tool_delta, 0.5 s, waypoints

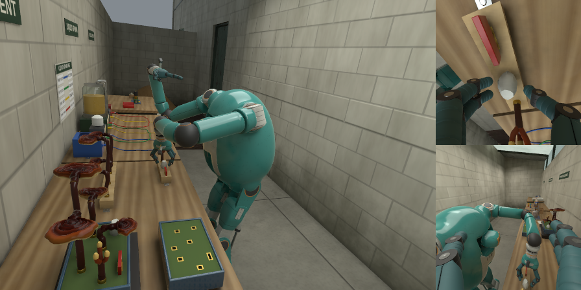R -258 128 1474, 54 7 -84, -84 -2 -55, 126, tips 0 -75 146, 12 74 147, -12 74 147. L -232 541 1277, 1 95 31, -100 0 3, 48, tips 0 33 146, 12 -32 147, -12 -32 147. Base. Camera 616, 3 31 95, 100 -10 0

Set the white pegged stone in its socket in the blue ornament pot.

R500500500 L500500514500500500480t500489500i500509500m500511500 B500500500
